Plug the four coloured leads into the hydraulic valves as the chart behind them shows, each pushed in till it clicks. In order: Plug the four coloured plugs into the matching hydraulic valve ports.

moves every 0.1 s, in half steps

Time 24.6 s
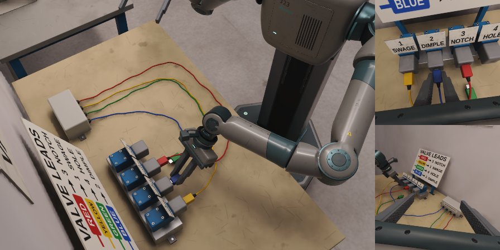C557 R454734508464528411407492536128e515787592 L486791379453583469445500584023e595735364

L476500481
L483500486498500504500
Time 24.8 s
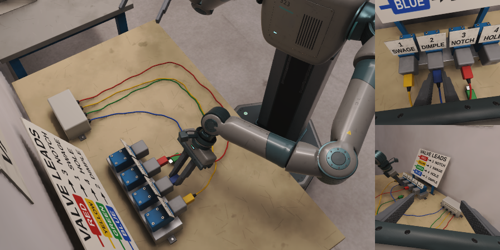C557 R454734509464528411407492536128e515787592 L485791379453583470445500584023e594734364

hold
L490500490
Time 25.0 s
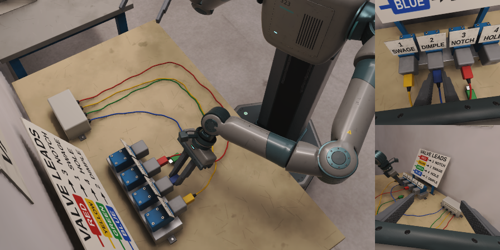C557 R454734509463528411407492536128e515787592 L485791379453583470445500584023e594734364

L495498494
L502498499
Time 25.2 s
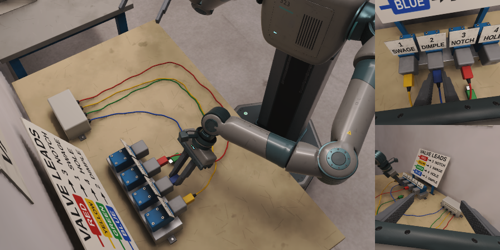C557 R453734508463528411407492536128e515787592 L485791379453583469445500584023e594734364

L506498501498500501500
L507498502
